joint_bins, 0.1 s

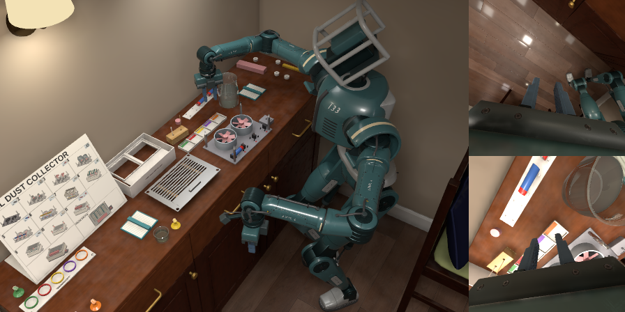R joints 78 69 -71 91 -94 98 -73, 460 -422 107, -1 1 -100, -100 -8 1, 32. L joints 86 62 -81 93 88 -95 5, 481 355 107, 0 0 -100, -45 -89 0, 29. Torso joints 375. Base. Camera 705 1220 1359, -14 -70 -70, -97 23 -4

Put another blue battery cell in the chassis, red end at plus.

129 128 127 114 127 127 147 73 128 128 128 128 128 128 128 67 128 128 128 128
